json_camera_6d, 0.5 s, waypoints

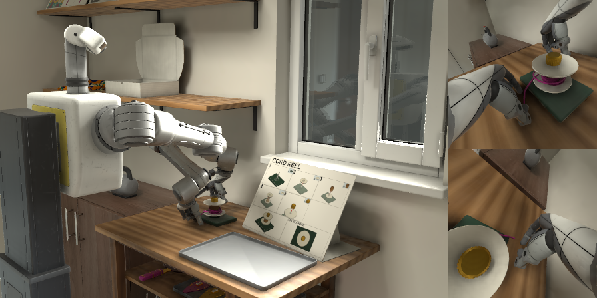R -15 232 2167, 20 97 14, -55 0 84, 1, tips 18 37 121, 19 63 122, 7 47 78, -11 43 70. L -102 288 2025, 37 84 40, 47 20 -86, 17, tips 16 -28 122, 17 -74 123, 7 -47 80, -11 -43 72. Base. Camera 673, -1 -98 -19
{"right": {"position": [-0.015, 0.232, 2.167], "rotation": [-0.811, 0.245, -0.532, -0.548, -0.001, 0.836], "gripper": 0.001, "thumb": [0.018, 0.037, 0.121], "index": [0.019, 0.063, 0.122], "middle": [0.007, 0.047, 0.078], "ring": [-0.011, 0.043, 0.070]}, "left": {"position": [-0.102, 0.288, 2.025], "rotation": [0.805, -0.501, 0.318, 0.467, 0.204, -0.860], "gripper": 0.017, "thumb": [0.016, -0.028, 0.122], "index": [0.017, -0.074, 0.123], "middle": [0.007, -0.047, 0.080], "ring": [-0.011, -0.043, 0.072]}, "base": [0.000, 0.000, 0.000]}

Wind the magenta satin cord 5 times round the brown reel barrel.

{"right": {"position": [-0.040, 0.232, 2.171], "rotation": [-0.579, 0.429, -0.693, -0.727, 0.112, 0.677], "gripper": 0.004, "thumb": [0.017, 0.036, 0.122], "index": [0.018, 0.066, 0.123], "middle": [0.007, 0.047, 0.081], "ring": [-0.011, 0.043, 0.071]}, "left": {"position": [-0.102, 0.288, 2.025], "rotation": [0.806, -0.499, 0.317, 0.466, 0.205, -0.861], "gripper": 0.017, "thumb": [0.016, -0.027, 0.122], "index": [0.017, -0.074, 0.123], "middle": [0.007, -0.048, 0.080], "ring": [-0.011, -0.044, 0.071]}, "base": [0.000, 0.000, 0.000]}
